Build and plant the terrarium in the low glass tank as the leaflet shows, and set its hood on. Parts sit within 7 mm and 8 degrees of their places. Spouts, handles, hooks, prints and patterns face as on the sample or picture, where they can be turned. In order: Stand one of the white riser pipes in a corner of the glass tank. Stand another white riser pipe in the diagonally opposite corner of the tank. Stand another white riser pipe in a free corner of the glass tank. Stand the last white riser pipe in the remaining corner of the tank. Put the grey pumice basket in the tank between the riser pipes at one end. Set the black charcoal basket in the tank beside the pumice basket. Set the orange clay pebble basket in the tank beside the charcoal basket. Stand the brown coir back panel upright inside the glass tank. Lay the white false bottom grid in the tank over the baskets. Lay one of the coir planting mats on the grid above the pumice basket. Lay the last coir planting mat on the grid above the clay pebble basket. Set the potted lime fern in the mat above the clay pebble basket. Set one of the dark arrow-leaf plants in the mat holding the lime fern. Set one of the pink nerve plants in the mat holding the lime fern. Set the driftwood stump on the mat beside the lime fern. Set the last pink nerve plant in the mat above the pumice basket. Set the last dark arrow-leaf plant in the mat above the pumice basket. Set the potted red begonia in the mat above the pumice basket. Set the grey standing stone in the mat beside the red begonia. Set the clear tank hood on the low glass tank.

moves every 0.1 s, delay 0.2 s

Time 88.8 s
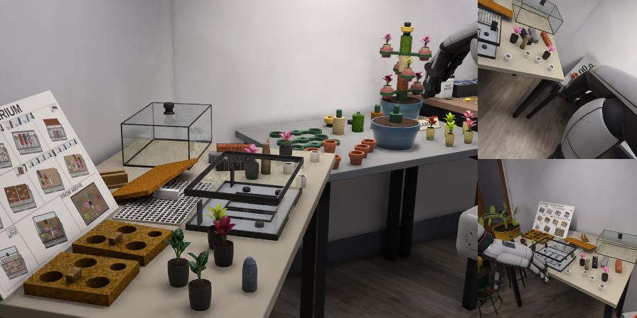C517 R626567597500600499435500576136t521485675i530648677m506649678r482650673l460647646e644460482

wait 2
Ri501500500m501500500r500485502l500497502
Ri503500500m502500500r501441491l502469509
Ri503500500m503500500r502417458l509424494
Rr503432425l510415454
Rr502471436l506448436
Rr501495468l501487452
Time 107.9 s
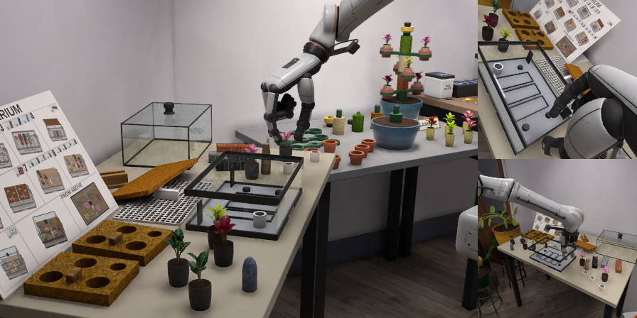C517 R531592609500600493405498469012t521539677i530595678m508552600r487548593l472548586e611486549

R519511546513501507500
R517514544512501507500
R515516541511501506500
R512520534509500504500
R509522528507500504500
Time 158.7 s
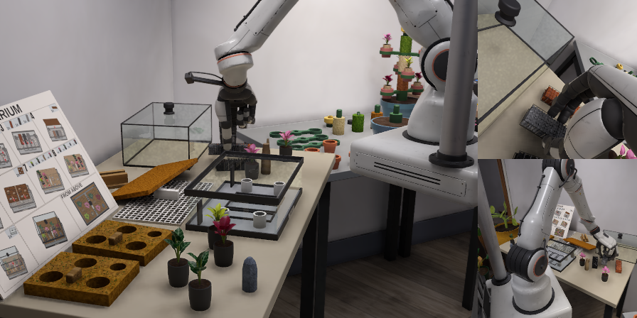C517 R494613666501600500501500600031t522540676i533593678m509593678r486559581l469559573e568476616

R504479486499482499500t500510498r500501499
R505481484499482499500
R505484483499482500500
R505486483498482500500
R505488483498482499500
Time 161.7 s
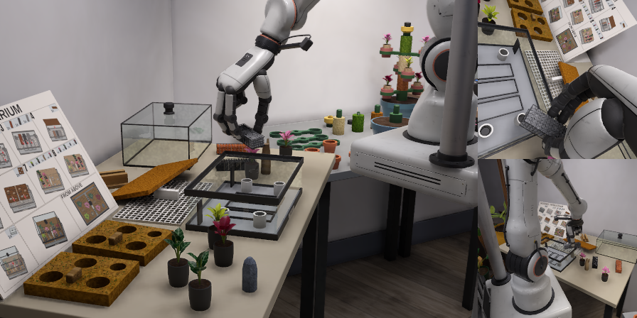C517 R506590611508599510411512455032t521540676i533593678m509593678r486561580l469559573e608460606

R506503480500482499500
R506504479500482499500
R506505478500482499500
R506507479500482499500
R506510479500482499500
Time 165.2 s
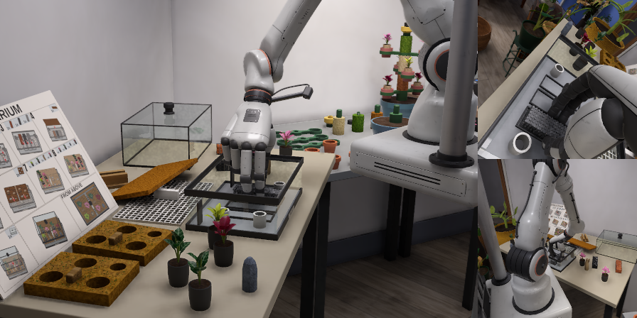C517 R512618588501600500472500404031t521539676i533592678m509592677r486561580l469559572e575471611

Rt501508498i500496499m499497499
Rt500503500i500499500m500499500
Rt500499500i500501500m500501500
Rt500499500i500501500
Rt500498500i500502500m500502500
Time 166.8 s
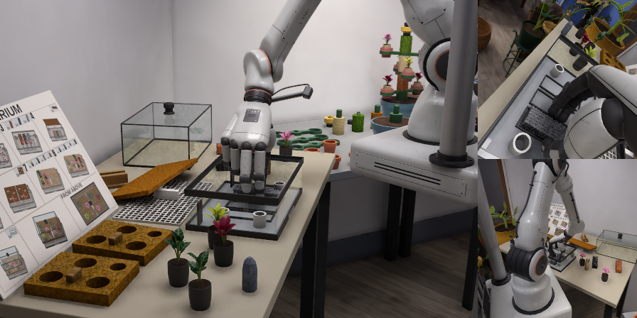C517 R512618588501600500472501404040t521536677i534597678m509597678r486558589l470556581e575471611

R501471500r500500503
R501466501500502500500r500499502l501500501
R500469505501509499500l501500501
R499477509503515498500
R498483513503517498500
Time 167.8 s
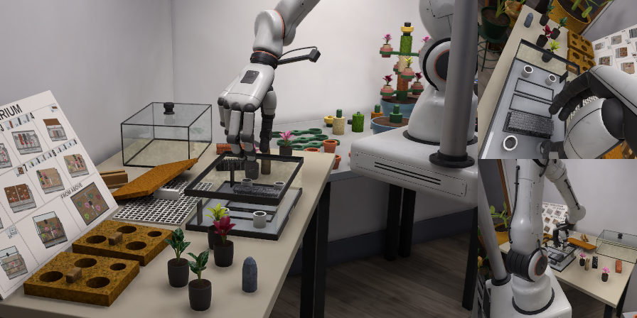C517 R510597596506600505440507421047t521532677i534601678m509601678r486557594l470556584e597462608

R497495515503517498500
R498496515502517498500
R497496515502517498500
R497497515502518498500
R497497514502518499500
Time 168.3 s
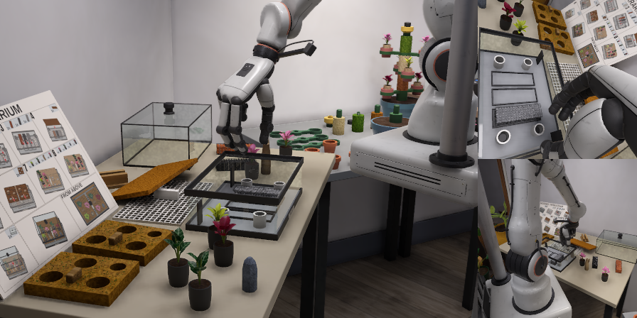C517 R508595604512599505417513446047t521532677i534601678m509601678r486557594l470556584e602460607

R498497514502517499500
R498497515502517499500
R498498515501518499500
R498499514501518499500
R499499515501518499500
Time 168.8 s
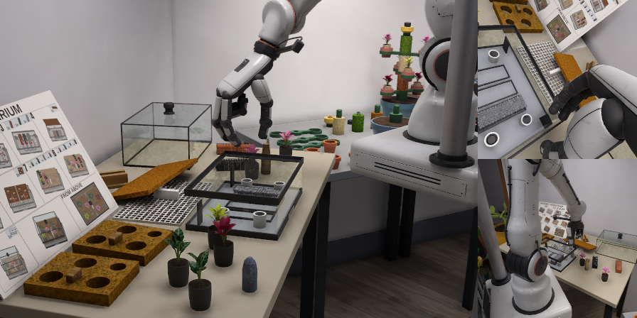C517 R507593612516599502404516477047t521532677i534601678m509601678r486557594l470556584e605460607

R499499515501517499500
R499500514501517499500
R498500514501518500500
R499500515502518500500
R499500515502518500500
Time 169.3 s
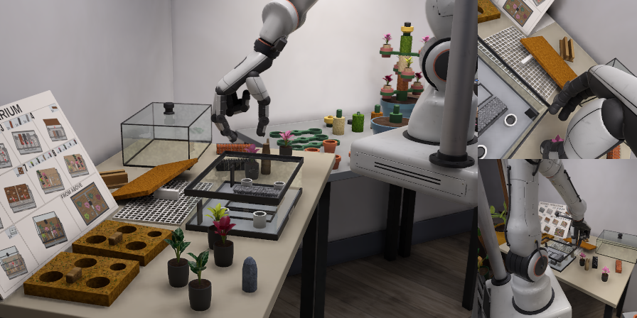C517 R505593619518598496402518511047t521532677i534601678m509601678r486557594l470556584e606460606

R499500515502517501500
R499500515502517501500
R499501515502518501500
R499501515502518501500
R499501514502518501500
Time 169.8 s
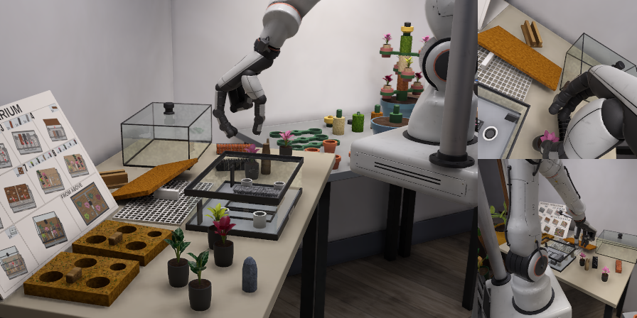C517 R504593627514599491412516544047t521532677i534601678m509601678r486557594l470556584e606460606

R499501514503517501500
R499502515503517501500
R499502515503517501500
R499503516503518501500
R498503516504518502500
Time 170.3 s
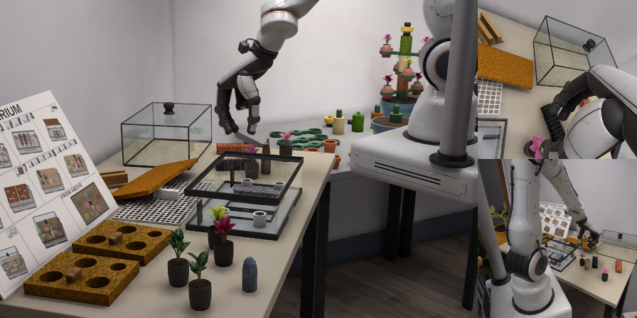C517 R502594635508599490432513572047t521532677i534601678m509601678r486557594l470556584e602460607

R498504516504518502500
R498505516504518501500
R499507516504518501500
R498509516504518501500
R499511516504517500500
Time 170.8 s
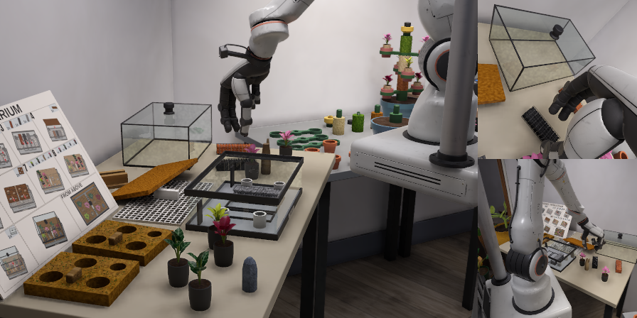C517 R500597644502600494460506591047t521532677i534601678m509601678r486557594l470556584e595462607

R499514513504516500500
R499517509503514500500
R500518504502508500500
R501516501
R502509500
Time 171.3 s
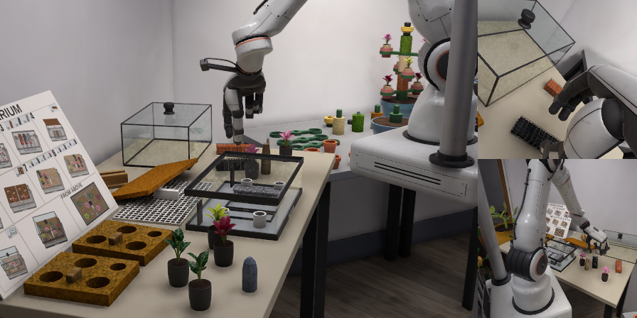C517 R499604651500600499488501599047t521532677i534601678m509601678r486557594l470556584e582467609

hold
hold
R501508500
R501518500
R501522501
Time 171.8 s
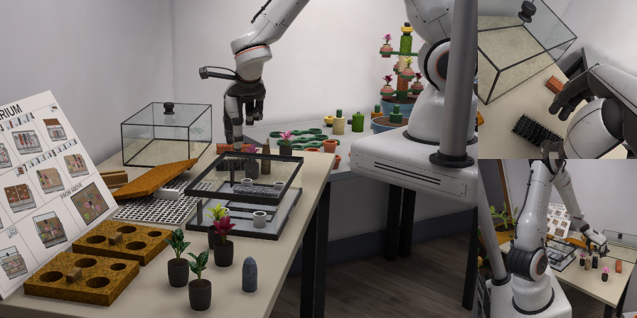C517 R499608651500600500489500599047t521532677i534601678m509601678r486557594l470556584e578469609

R501520501
R501517500
R501512500
R502506500
hold
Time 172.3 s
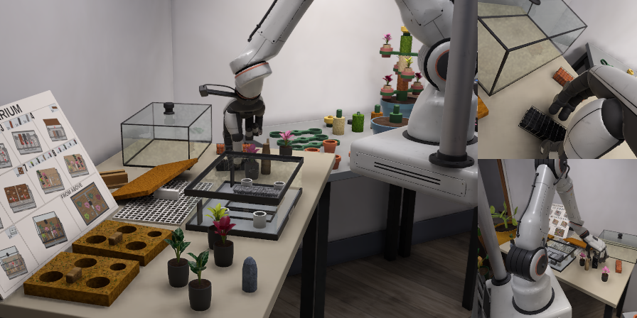C517 R499619651501600500489500599047t521532677i534601678m509601678r486557594l470556584e571473610

hold
hold
Rt500505500i500494500m500495500
hold
Rt500505500i500494500m500495500
Rt500504500i500494500m500495500
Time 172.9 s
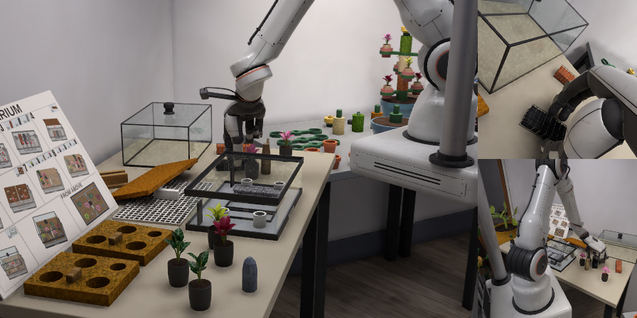C517 R499620651500600500489500599041t521535677i534597678m509598678r486557594l470556584e570474610

Rt500504500i500494500m500495500
Rt500499500i500499500m500495500
Rt500503499i500497499m500499499
Rt501508498i499496498m500498498r500501498l500500498
Rt501514497i499494498m500497498r500500496l501500496
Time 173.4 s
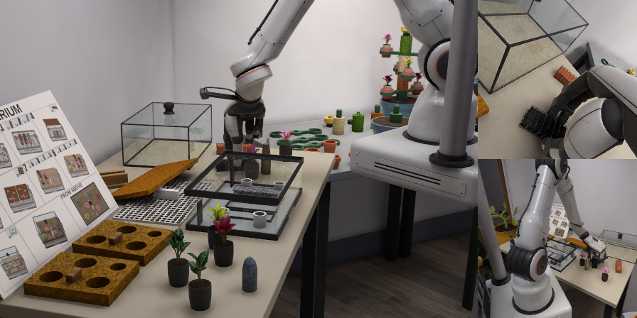C517 R499620651500600500489500599034t521537677i534592679m509592678r486557594l470556584e570474610

Rt501514497i499494498m500495498r500500496l501501496
Rr500500496l501501496
Ri499493498r500500496l501501496
Rr500501496
Rr500501496l500501497
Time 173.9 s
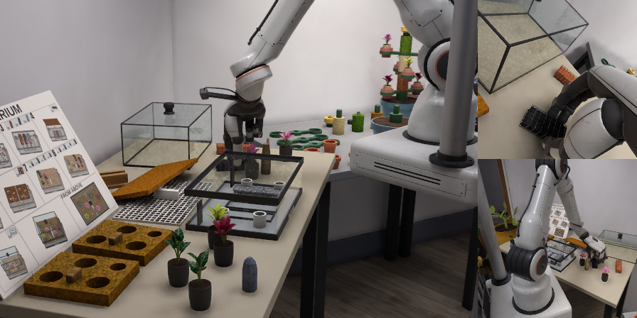C517 R499620651500600500489500599031t521539676i534591678m509592677r486557588l470557579e570474610

Ri499493499r499501496l500501497
R501495500
R501487500t502512497r499501497l500501497
R501479500
R501473500
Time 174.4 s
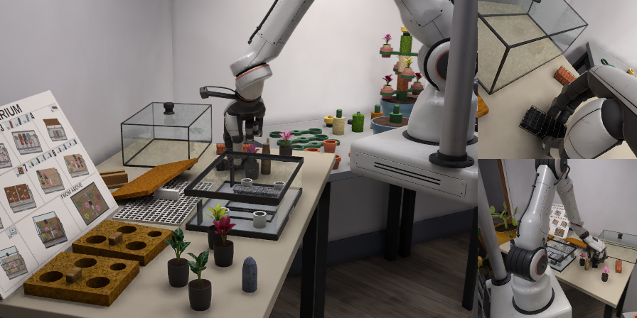C517 R499619651500600500489500599031t521539676i534591678m509592677r486558582l470558574e570474610

R501466499i499493498r500502498l500501499
R501460499
R502458491501502500500
R504461477501504500500
R506468463502505500500
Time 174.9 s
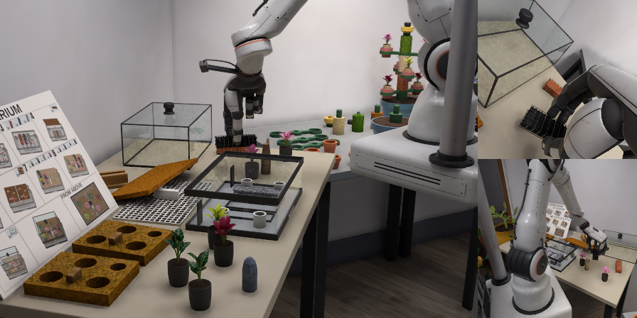C517 R499601651500600500489500599031t521539676i534591678m509592677r486560579l469560572e581467608

R507476455502505501500
R507485451502506501500
R507491449502507500500
R507496449501507500500
R507500449501507500500
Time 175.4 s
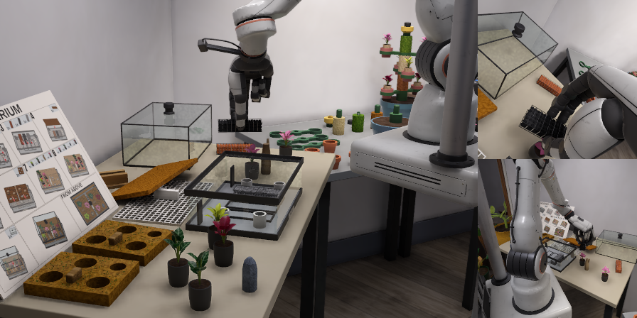C517 R502588628498600505500495600031t521539676i534591678m509592677r486560579l469560572e591463601

R508505448502508500500
R507509448502508500500
R507512450501507500500
R507516453501507500500
R506520458501506500500
